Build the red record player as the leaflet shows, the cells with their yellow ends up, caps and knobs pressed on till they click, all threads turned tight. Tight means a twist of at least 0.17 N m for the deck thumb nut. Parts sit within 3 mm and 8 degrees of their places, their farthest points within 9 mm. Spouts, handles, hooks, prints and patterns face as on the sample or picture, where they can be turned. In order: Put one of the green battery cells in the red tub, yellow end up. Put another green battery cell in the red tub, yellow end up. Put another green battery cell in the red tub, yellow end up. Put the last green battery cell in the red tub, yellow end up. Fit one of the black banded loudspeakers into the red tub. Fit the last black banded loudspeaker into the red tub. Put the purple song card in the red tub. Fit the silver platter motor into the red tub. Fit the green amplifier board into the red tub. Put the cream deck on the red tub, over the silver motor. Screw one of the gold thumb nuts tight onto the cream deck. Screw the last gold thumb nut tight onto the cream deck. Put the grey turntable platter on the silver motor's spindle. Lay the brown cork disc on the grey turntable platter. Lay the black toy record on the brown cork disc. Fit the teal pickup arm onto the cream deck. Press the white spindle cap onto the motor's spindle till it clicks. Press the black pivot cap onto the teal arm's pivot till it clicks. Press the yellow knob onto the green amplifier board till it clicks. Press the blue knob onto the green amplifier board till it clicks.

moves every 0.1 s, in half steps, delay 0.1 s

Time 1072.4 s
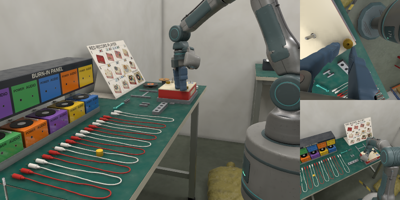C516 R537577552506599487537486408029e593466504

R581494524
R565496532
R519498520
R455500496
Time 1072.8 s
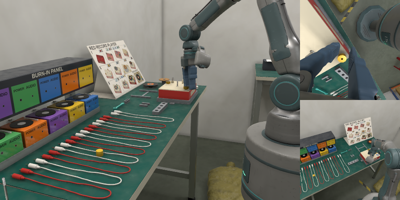C516 R548577556504599487537487408029e599464503

R422500471
R437498465503500501500
R484498476
R548496500
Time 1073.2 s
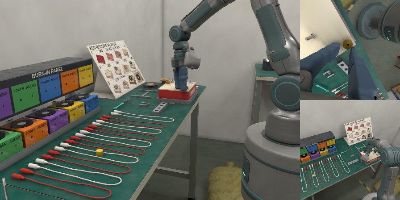C516 R537577552506599488537487408029e593466504

R581496524
R564498531
R517498521
R454498497
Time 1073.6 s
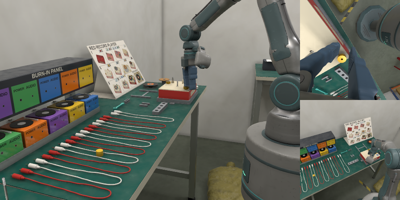C516 R548577556504599488537487408029e599464503

R422498473
R437498465
R482500477
R546498501
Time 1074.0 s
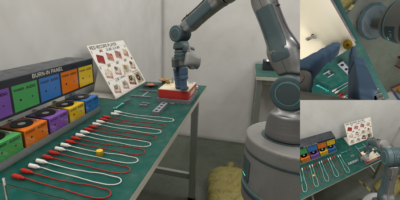C516 R537577552506599488537487408029e594466504

R581496524
R564496531
R519498520
R455498496
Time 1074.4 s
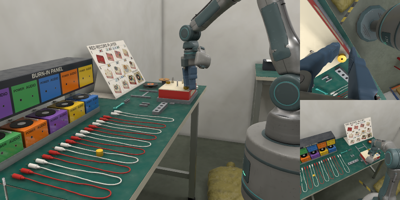C516 R548577556504599488537487408029e599464503

R422498471
R437498465
R481498475
R546496501
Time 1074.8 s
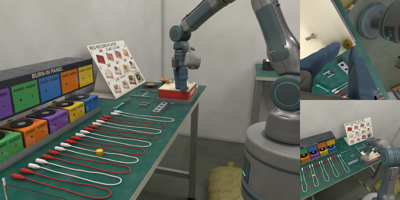C516 R537577552505599488537487408029e594466504

R581494524
R565498532
R519500520
R455498494
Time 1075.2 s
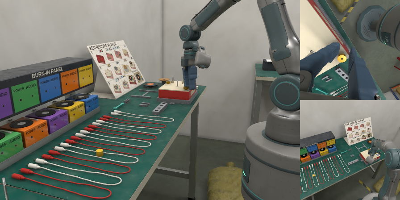C516 R548577557504599488537487408029e599464503

R422498471
R437498465
R484500476
R546498501
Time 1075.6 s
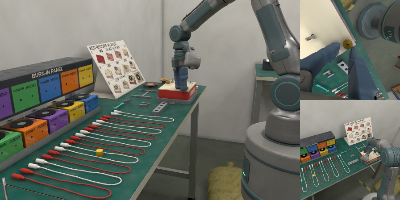C516 R537577552506599488537487408029e594466504

R581494524
R564496531
R519498520
R455498496
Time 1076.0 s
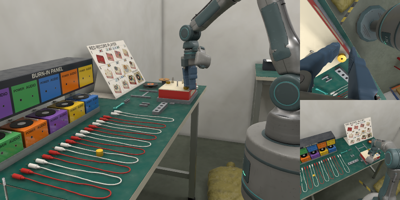C516 R548577556504599488537487408029e599464503

R422498471
R437498465
R483500474
R548496500
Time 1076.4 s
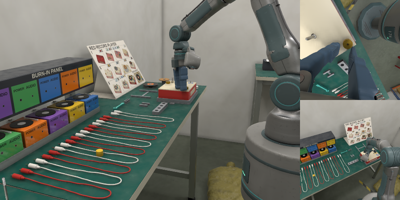C516 R537577552506599488537487408029e593466504

R581494524
R565498532
R519498520
R455498496
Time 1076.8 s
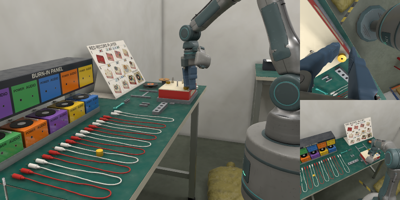C516 R548577556504599488537487408029e599464503

R422498471
R437498465
R481500475
R535498495
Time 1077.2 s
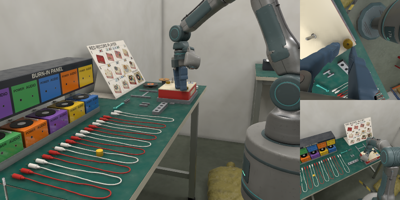C516 R537577552506599488537487408029e593466504

R559496513
R548496513
R523498504
hold
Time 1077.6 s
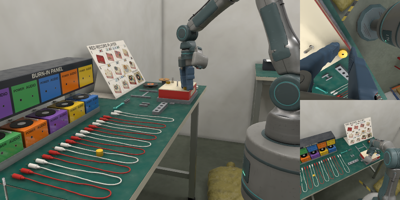C516 R545577554504599488537487408030e598464502

hold
hold
hold
R507498508
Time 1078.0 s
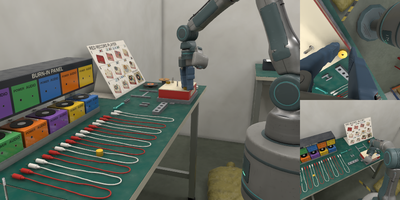C516 R545577554505599488537487408030e598464502

R507498517
R473498502
R435498478
R442498467
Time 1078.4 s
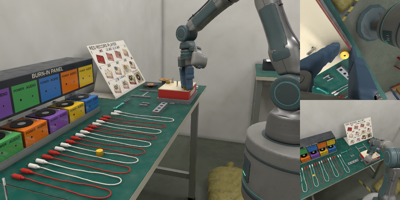C516 R543577555505599487537487408029e597465504

R484498476
R548498500
R581496524
R564498531
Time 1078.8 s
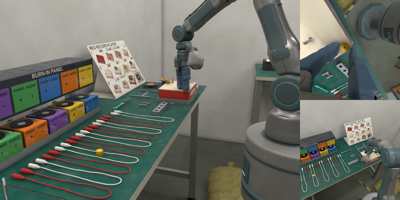C516 R542577553505599488537487408030e596465503

R516498519
R455498494
R422498471
R437498465
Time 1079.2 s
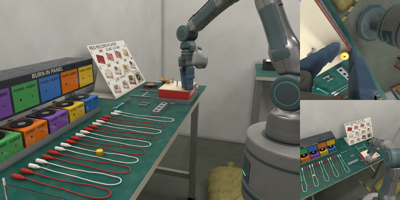C516 R543577555505599487537486408029e597465504

R479500474
R527498493
R549496509501498502500
R535496518500486500500
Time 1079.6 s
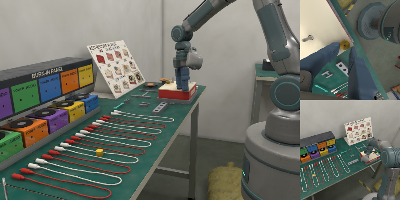C516 R540577552505599488537487408030e595465503

R513498512499474498500
R500498506499478498500
R498498501500490500500
hold
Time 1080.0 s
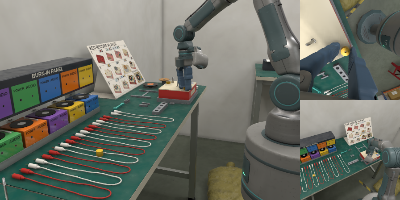C516 R543577555507599488549486414029e596465504

hold
hold
R501498497500500500471
hold
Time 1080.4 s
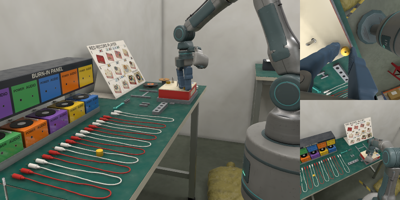C516 R543577555507599489549487414029e596465504

hold
hold
hold
hold
hold
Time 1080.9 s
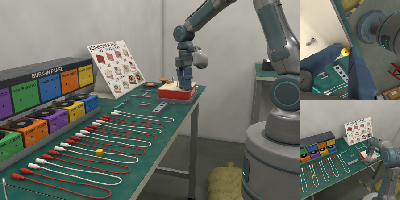C516 R543577555507599488549487414024e596465504

hold
R499496496500526500500
R497496497500554500500
R494496496500568500500
R494498496500562500500
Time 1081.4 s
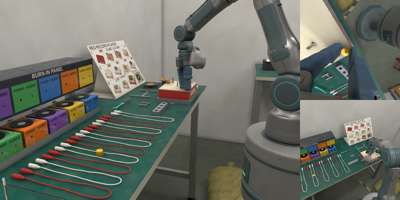C516 R542577555505599487534487407024e596465504

R497498497500538500500
R499498496501516502500
hold
R501498497
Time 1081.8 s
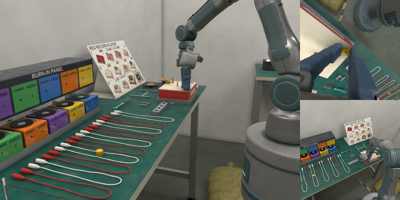C516 R541577555500599487506487401022e597464504

hold
R501498497500500500510
R502498495500500500507
hold
hold
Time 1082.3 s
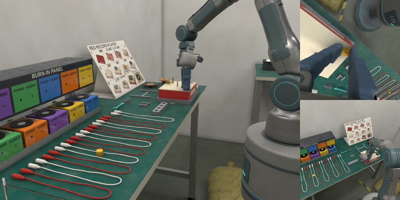C516 R541577554500599487505487401028e597464503

R500490496
R500476496
R500458504500504500500
R497444520502514499500
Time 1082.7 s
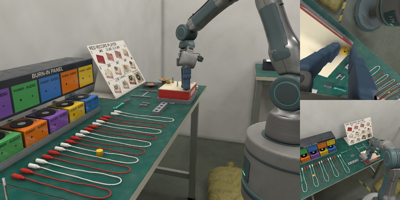C516 R541575554500599487505487401029e598464502

R494448543502532499500
R489466569504552499500
R487484587504564499500
R486494594504570500500
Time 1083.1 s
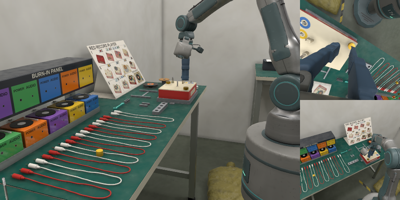C516 R540566562498599488484488402029e598464504

R486496594504570500500
R487498596506570500500
R487498596504568500500
R486498594505568502500
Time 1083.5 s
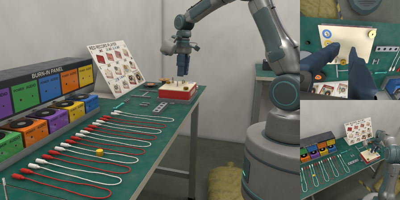C516 R537566582494599492439490421029e594470515

R486496594503570503500
R484496595503570503500
R487498596501570504500
R486498594502568506500
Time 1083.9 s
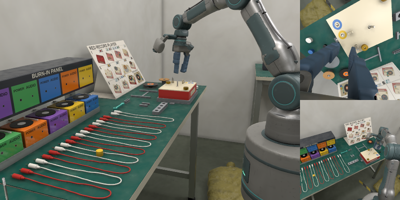C516 R534565602490599497409490459029e591477526

R486500594502568506500
R486500594500568506500
R486512594500568506500
R486528594501568508500
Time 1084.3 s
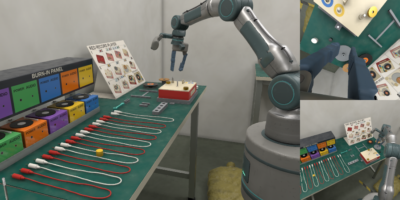C516 R531566621487599502401486506029e587488538

R487548581502558506500
R491562558502542506500
R496562532501524504500
R500550511503512501500
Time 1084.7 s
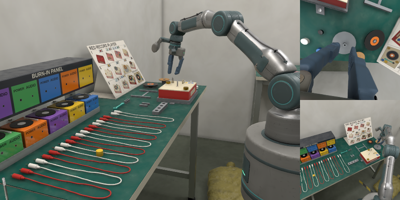C516 R528575638485599508412483545029e584503550

R501534502
R500522496
R501512497
hold
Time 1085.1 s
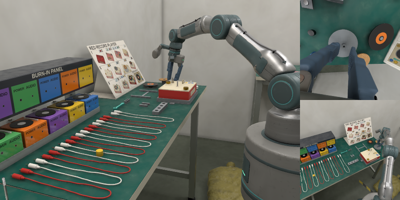C516 R528583640485598509415482549029e583506551

hold
hold
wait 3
R501494497
hold
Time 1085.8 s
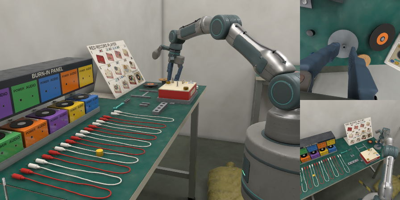C516 R528584640485598509415482549029e583506551

hold
hold
R502482495501500502505
R503466492
R504440483500498500500
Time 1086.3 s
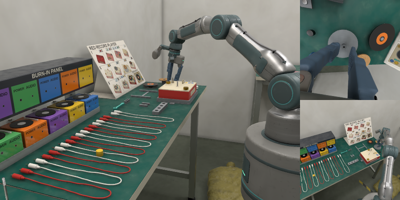C516 R528583640484598509415482549029e583505551

R505428470499494498500
R507424441499488498500
R511436414500484500500
R512456394500480500500
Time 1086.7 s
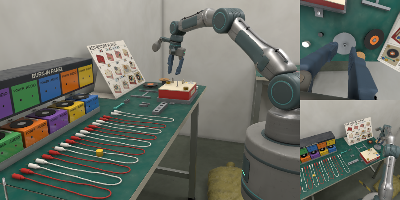C516 R529571634484598509413482546034e585497545

R513476387499478498500
R514492385497478497500
R516496384497478499500
R515496382499478498500
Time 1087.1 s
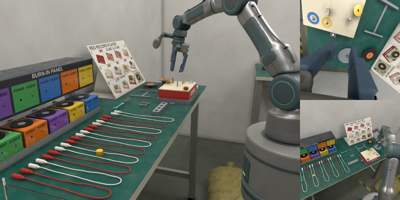C516 R531565612484599507407483532034e590480529

R514496383499478498500
R514496383497478497500
R514498385497478497500
R514498385497478499500
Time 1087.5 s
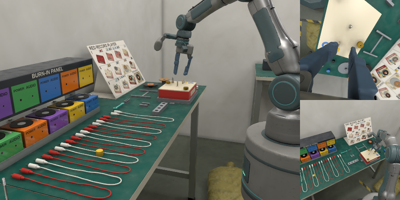C516 R533565589484599504403484518034e596469514

R513500387499478498500
R514504395497480499500
R512510411497484499500
R508518439497488499500
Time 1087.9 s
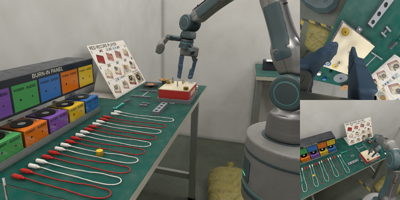C516 R536566566485599502401485503034e602462500

R505522464
R502520484
R502514495
R502506499
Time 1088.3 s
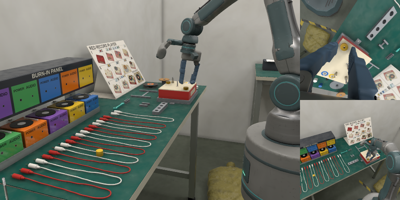C516 R537570558486599500401486497034e603461497

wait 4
R501498497
hold
hold
R501508497500496500500
R500520496500494500500
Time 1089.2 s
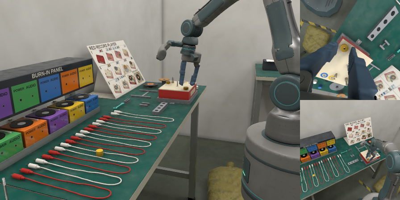C516 R537571558486599500401486498034e603461497

R503526497
R506522498
R506512498
hold
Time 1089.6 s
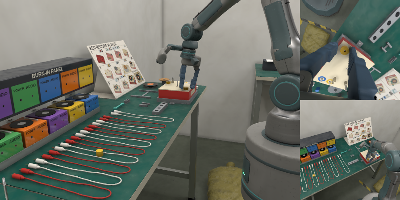C516 R537576558486599499401486495034e601462499

hold
R501498497500498500466
hold
hold
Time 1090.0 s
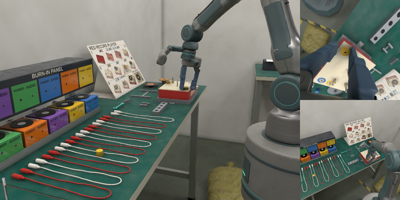C516 R537577557486599499401486494034e601462499

hold
hold
hold
hold
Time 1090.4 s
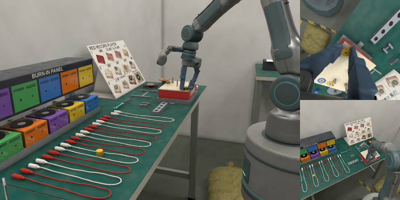C516 R538577558486599499401486494022e601462499

hold
hold
hold
hold
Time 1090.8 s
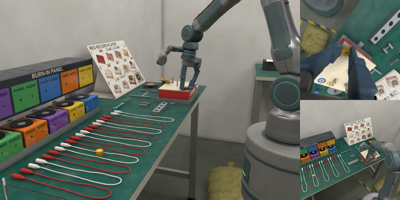C516 R538577558486599499401486494022e601462499

R500496500502516499500
R501496502502532499500
R501496504501540502500
R501496504501540502500
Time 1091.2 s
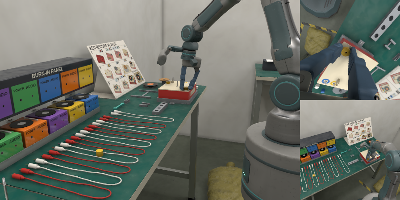C516 R538577558486599501401486507022e601462499

R503496501500526500500
R502496499500512500500
hold
hold
